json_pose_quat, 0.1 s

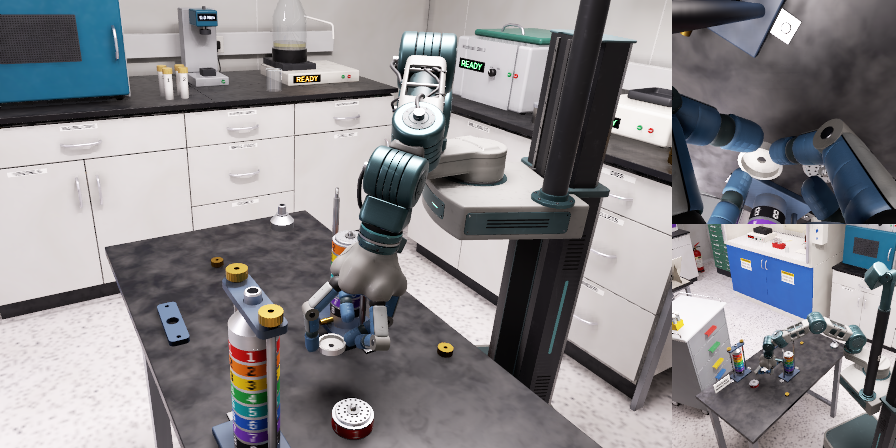R 424 534 74, 19 3 -98, -17 98 0, 47, tips 0 -33 128, -4 0 147, 0 33 127, -58 0 159. Base. Camera 539 1201 573, -11 -90 -42, -99 11 4
{"arm": {"position": [0.424, 0.534, 0.074], "rotation": [0.095, -0.087, 0.992, 0.009], "gripper": 0.047, "thumb": [0.000, -0.033, 0.128], "index": [-0.004, 0.000, 0.147], "middle": [0.000, 0.033, 0.127], "ring": [-0.058, 0.000, 0.159]}, "base": [0.000, 0.000, 0.000]}

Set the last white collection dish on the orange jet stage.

{"arm": {"position": [0.387, 0.551, 0.110], "rotation": [0.093, -0.101, 0.990, 0.009], "index": [-0.008, 0.000, 0.144], "ring": [-0.054, 0.000, 0.159]}}
